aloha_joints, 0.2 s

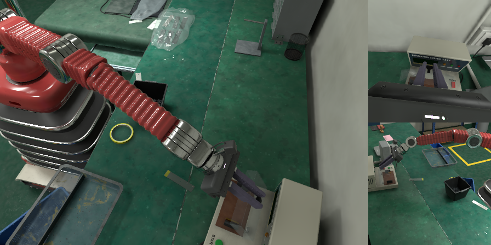R joints 23 73 28 24 29 -30, 968 -345 144, 79 -12 -60, -16 -99 0, 22. Camera 839 -632 827, -15 57 -81, 97 24 0
[0.403, 1.278, 0.485, 0.425, 0.504, -0.524, 0.17]

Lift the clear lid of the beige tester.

[0.403, 1.286, 0.481, 0.448, 0.484, -0.545, 0.25]
